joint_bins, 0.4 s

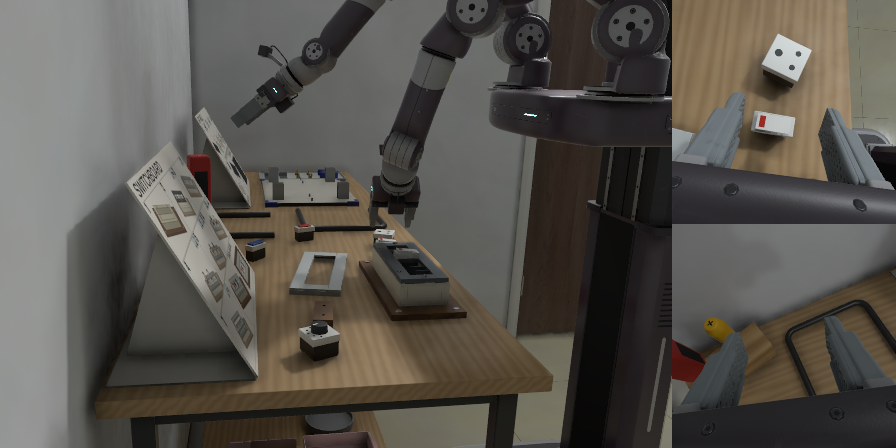R joints 8 30 46 65 25 -12 161, 667 -294 287, 75 -20 -63, -26 -97 -1, 68. L joints -30 40 70 51 91 36 29, 353 -133 86, -8 -64 -77, -99 11 0, 66. Torso joints 829. Base. Camera 662 1102 398, -15 -96 -25, -99 15 2

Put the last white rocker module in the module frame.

128 128 128 128 128 128 128 185 127 159 116 109 126 128 129 159 128 128 128 128
